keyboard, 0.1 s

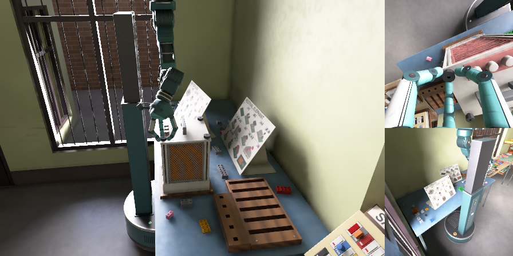R -121 506 941, 0 100 1, 71 0 70, 29, tips 0 -23 152, 19 11 151, -20 11 151. Base. Camera 1565, 0 44 90, 100 1 0

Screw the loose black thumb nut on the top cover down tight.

> r1 q10 z3
